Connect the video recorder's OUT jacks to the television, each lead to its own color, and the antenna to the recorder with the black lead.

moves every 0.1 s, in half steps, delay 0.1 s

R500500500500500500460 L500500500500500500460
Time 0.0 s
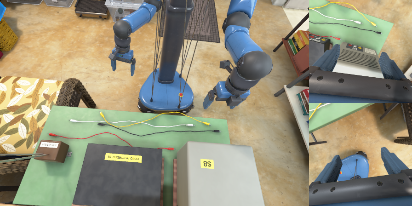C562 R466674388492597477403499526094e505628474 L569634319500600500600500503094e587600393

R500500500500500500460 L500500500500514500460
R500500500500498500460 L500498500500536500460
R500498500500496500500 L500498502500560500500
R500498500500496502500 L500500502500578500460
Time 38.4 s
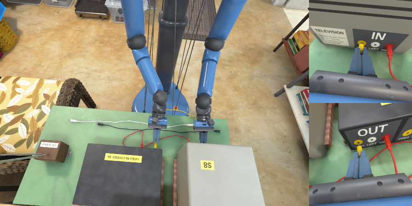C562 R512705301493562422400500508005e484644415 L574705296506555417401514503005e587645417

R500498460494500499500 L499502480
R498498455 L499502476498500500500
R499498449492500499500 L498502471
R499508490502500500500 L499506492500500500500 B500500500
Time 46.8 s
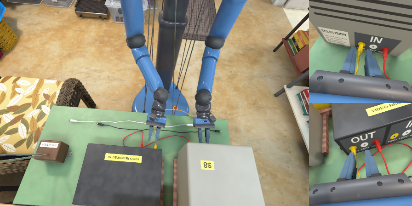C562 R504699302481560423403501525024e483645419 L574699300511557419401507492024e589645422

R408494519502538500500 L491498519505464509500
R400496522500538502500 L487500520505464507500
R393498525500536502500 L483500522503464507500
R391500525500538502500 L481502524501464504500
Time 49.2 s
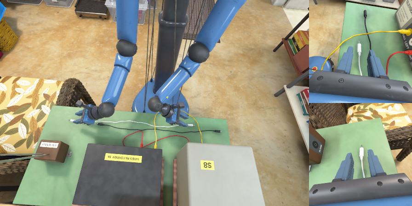C562 R404705332418557502503500600036e473642402 L555705329577562486482500402036e560635390

R500502498
R501502496
hold
R500500498
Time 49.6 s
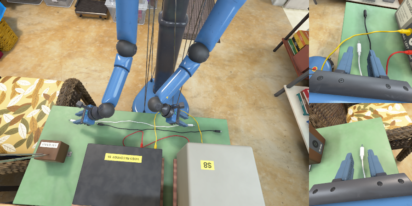C562 R404706331418557502502500600036e473642401 L555705329577562486482500402036e560635390

hold
hold
R488510500500500500482 L510512497500498500482
R477520503 L521524495500496500500
R477526503 L521530497
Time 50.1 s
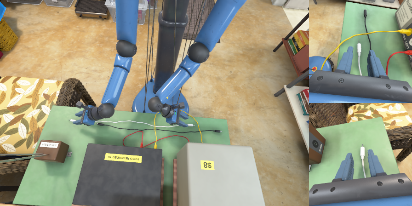C562 R402707331418557502503500600036e472641399 L557707329578562486483500401036e560635389

R484528500 L516530498
R492522499 L508522499
R498516502 L502514498
R500508502 L500508500
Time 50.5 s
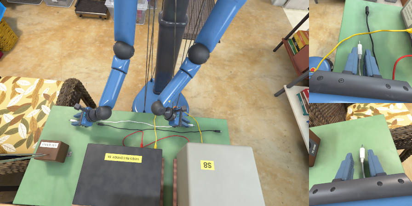C562 R399713331418557502502500600029e470640396 L560713328578561487484500401018e558633386

R500502500500498498479 L500504500500500500482
R500500500500496498500 L500502500500502500500
R500502500500496500500 L500500500500504500500
R500502500500496500500 L500500500500504500500
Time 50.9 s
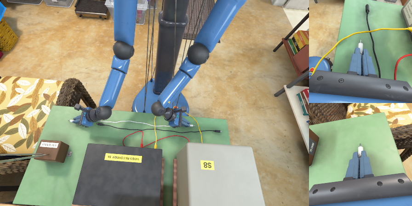C562 R399713331418557500501500600006e470640396 L560714328578561486483500402006e558633386

hold
hold
R500488500 L500488500
R504476501500498500500 L500476500502502500500
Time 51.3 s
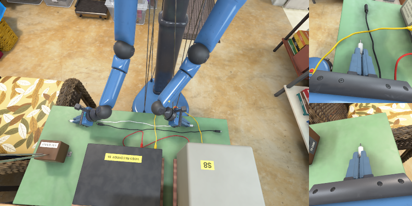C562 R399713331418557499499500600005e471641398 L560713328578561485481500402006e559634387

R518470504500490502500 L501470494500510500500
R537470511502480502500 L502470488498520500500
R556470516502472502500 L503470482498528500500
R568470518500468502500 L501470478500532500500
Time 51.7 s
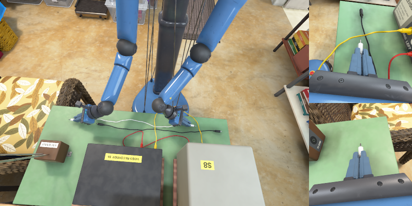C562 R405707332418557491489499599005e476644411 L560707326575562477471500404006e565638395

R580472519500464502500 L501472476500534500500
R590474519502462500500 L504476474498536500500
R596478518502464498500 L506480473498538502500
R601482516500464498500 L506482475500538502500
